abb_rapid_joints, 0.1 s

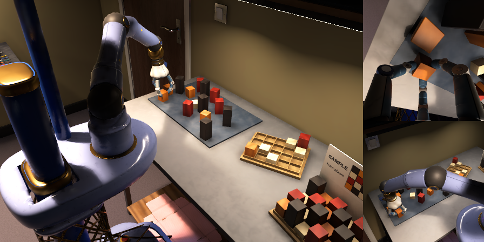R joints -56 60 -25 72 17 57 114, 495 352 54, 2 -14 -99, 13 -98 14, 37, tips 0 -25 145, 25 12 145, -24 12 146. Torso joints 567. Base. Camera -239 -808 817, 49 67 -57, 80 -60 -2
MoveAbsJ [-56.1,60.0,-25.0,71.7,17.4,56.8,114.2], vmax, fine, tool0;
g_MoveTo 37.4;
Set_thumb [0.0,-25.1,144.6];
Set_index [24.7,12.3,145.4];
Set_middle [-24.5,12.3,145.7];
Set_torso [566.5];
Set_base [0.0,0.0,0.0];

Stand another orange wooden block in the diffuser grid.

MoveAbsJ [-56.3,58.4,-25.3,72.3,17.1,57.6,114.0], vmax, fine, tool0;
g_MoveTo 22.4;
Set_thumb [0.0,-19.0,142.1];
Set_index [11.9,6.9,140.5];
Set_middle [-11.5,7.1,140.6];
Set_base [0.0,0.2,0.0];
